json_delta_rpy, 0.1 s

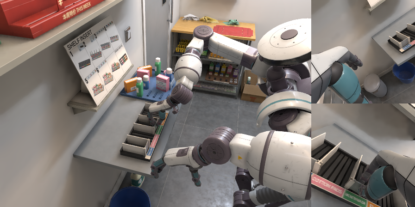R 668 66 71, 6 0 -100, 100 -1 6, 1, tips 21 47 153, 29 68 155, 7 69 154. L 438 506 263, 0 0 -100, -100 0 0, 119, tips 22 14 152, 30 -130 154, 6 -130 154. Base. Camera 342 1014 972, 26 -75 -61, -95 -33 0

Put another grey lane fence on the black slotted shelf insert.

{"right": {"thumb": {"thumb_x": 0.0, "thumb_y": -1.1, "thumb_z": 0.2}, "middle": {"middle_x": -0.1, "middle_y": 1.1, "middle_z": 0.1}}}
